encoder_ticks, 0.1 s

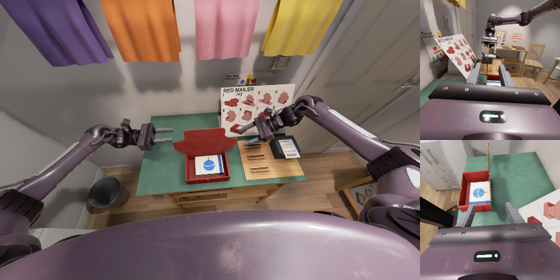R joints 47 57 -56 81 -68 31 15, 496 -201 1040, 0 81 -59, 100 1 1, 70. L joints 35 51 -49 78 -53 59 20, 491 134 1100, 0 -100 0, -100 0 -1, 40. Torso joints 888. Base. Head -5 56. Camera 126 -6 1587, 55 -5 -83, -9 -100 0
2578,2697,1416,2964,1276,2403,2223,70,2447,2631,1488,2937,1445,2722,2271,40,888,0,0,2048,1992,2685

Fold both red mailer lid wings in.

2550,2676,1419,2985,1314,2370,2242,36,2415,2606,1520,2976,1475,2668,2293,40,888,0,0,2048,1993,2685
